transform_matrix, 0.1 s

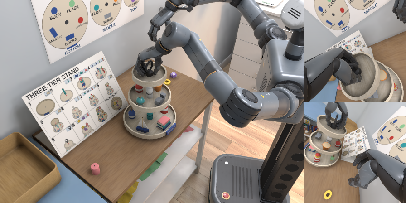R 600 -129 304, 0 0 -100, 77 64 0, 42, tips 17 18 124, 26 76 125, 6 76 125, -13 40 67. L 598 121 294, 0 0 -100, -100 10 0, 27, tips 17 -25 123, 25 -68 124, 6 -69 124, -14 -67 121. Base. Camera 393 1018 970, 16 -72 -68, -98 -21 0
right matrix: -0.643 0.766 0.002 0.600 0.766 0.643 -0.005 -0.129 -0.005 -0.001 -1.000 0.304; gripper: 0.042; thumb: 0.017 0.018 0.124; index: 0.026 0.076 0.125; middle: 0.006 0.076 0.125; ring: -0.013 0.040 0.067
left matrix: -0.099 -0.995 -0.001 0.598 -0.995 0.099 -0.001 0.121 0.001 0.001 -1.000 0.294; gripper: 0.027; thumb: 0.017 -0.025 0.123; index: 0.025 -0.068 0.124; middle: 0.006 -0.069 0.124; ring: -0.014 -0.067 0.121
base: 0.000 0.000 0.000

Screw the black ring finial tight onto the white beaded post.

right middle: 0.006 0.077 0.125
left matrix: -0.101 -0.995 -0.001 0.599 -0.995 0.101 0.001 0.122 -0.001 0.001 -1.000 0.294; gripper: 0.023; thumb: 0.017 -0.026 0.123; index: 0.025 -0.064 0.124; middle: 0.006 -0.067 0.124; ring: -0.014 -0.063 0.121
